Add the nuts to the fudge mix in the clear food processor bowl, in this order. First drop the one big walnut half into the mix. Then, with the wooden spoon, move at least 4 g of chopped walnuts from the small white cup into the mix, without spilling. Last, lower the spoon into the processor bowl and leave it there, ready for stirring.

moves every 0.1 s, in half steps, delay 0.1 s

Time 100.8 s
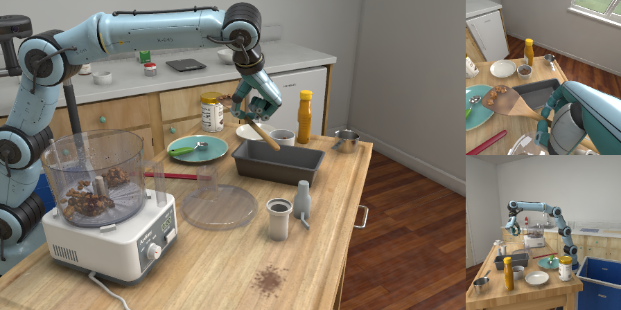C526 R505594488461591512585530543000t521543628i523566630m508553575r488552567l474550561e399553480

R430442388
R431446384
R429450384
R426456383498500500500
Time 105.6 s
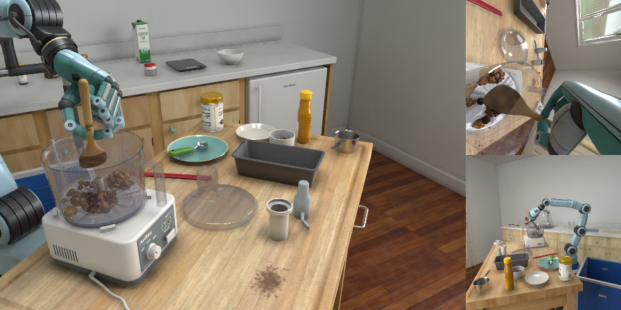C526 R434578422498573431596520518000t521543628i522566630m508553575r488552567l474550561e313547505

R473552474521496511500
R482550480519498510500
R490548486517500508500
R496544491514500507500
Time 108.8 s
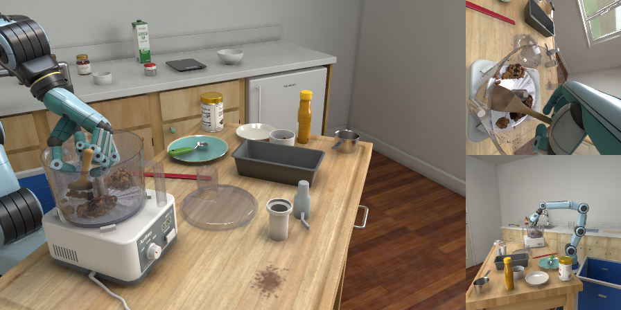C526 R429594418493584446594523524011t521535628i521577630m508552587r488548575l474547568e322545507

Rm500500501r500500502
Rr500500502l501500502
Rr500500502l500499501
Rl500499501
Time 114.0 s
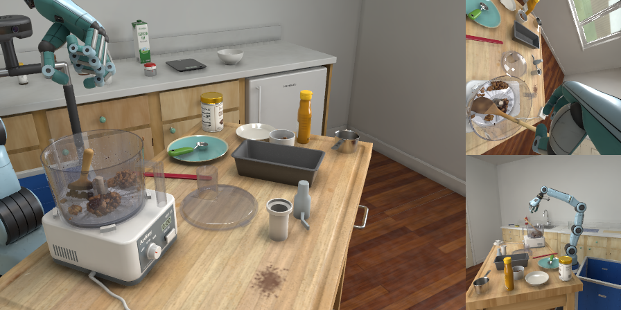C526 R430553426493584446594523524011t521535628i521577630m508551588r488548578l474546571e326543501

hold
hold
hold
hold
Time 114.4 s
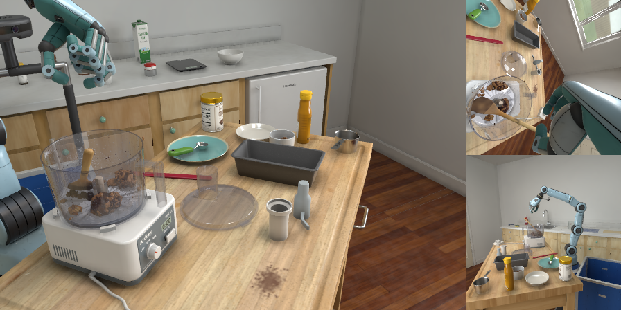C526 R430553426493584446594523524011t521535628i521577630m508551588r488548578l474546571e326543501

hold
hold
hold
hold
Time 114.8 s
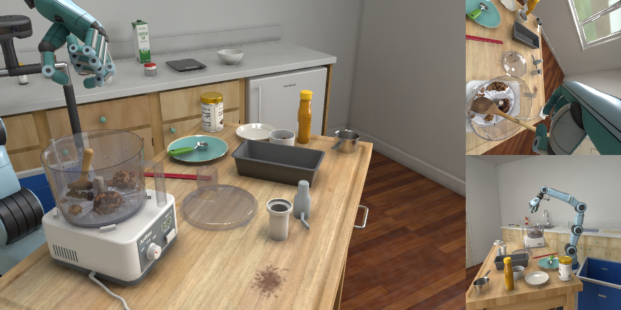C526 R430553426493584446594523524011t521535628i521577630m508551588r488548578l474546571e326543501

hold
hold
hold
hold
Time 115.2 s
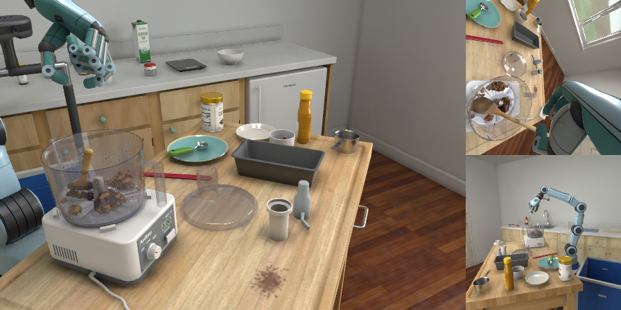C526 R430553426493584446594523524011t521535628i521577630m508551588r488548578l474546571e326543501

hold
hold
hold
hold
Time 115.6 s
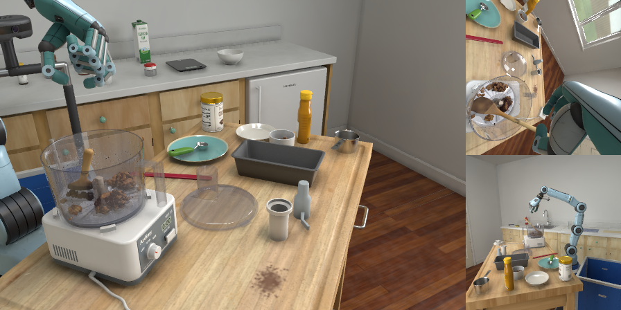C526 R430553426493584446594523524011t521535628i521577630m508551588r488548578l474546571e326543501

done
